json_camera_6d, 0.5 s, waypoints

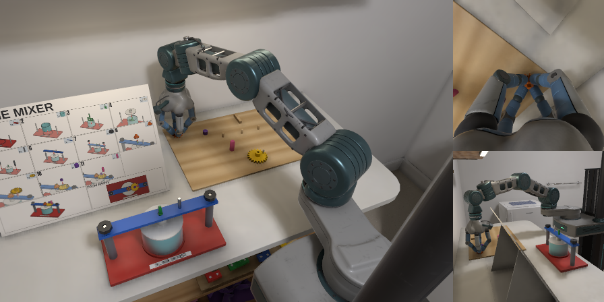R -162 -71 1113, -6 74 67, -30 -65 70, 12, tips 0 -15 156, 16 0 156, 0 17 157, -15 0 157. Base. Camera 736, 6 -74 -66
{"arm": {"position": [-0.162, -0.071, 1.113], "rotation": [-0.953, 0.155, -0.261, -0.297, -0.650, 0.699], "gripper": 0.012, "thumb": [0.000, -0.015, 0.156], "index": [0.016, 0.000, 0.156], "middle": [0.000, 0.017, 0.157], "ring": [-0.015, 0.000, 0.157]}, "base": [0.000, 0.000, 0.000]}

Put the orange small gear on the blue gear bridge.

{"arm": {"position": [-0.062, -0.045, 1.028], "rotation": [-0.900, 0.244, -0.361, -0.431, -0.621, 0.654], "gripper": 0.000, "thumb": [0.000, -0.004, 0.151], "index": [0.000, 0.000, 0.148], "middle": [0.000, 0.000, 0.148], "ring": [0.002, 0.000, 0.147]}, "base": [0.000, 0.000, 0.000]}
